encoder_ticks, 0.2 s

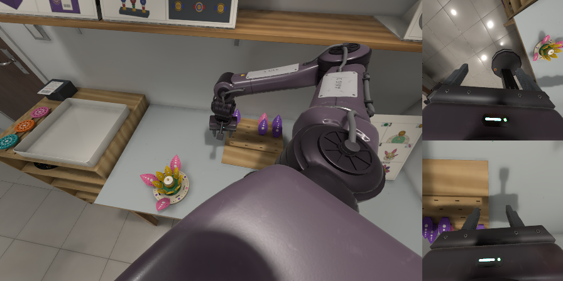R joints 93 80 -116 108 -66 -17 -13, 403 -426 120, 10 -15 -98, 77 64 -2, 59. L joints -19 137 34 112 -76 43 140, 428 278 422, 0 0 -100, 0 -100 0, 110. Torso joints 814. Base. Head -45 54. Camera 107 -53 716, 42 -42 -81, -71 -71 0
3109,2953,727,3281,1291,1853,1903,59,1831,3611,2439,3326,1186,2533,3646,110,814,0,0,2048,1536,2657

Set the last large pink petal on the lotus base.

3094,3001,745,3262,1305,1860,2131,59,1830,3610,2439,3327,1187,2531,3647,110,815,0,0,2048,1536,2657
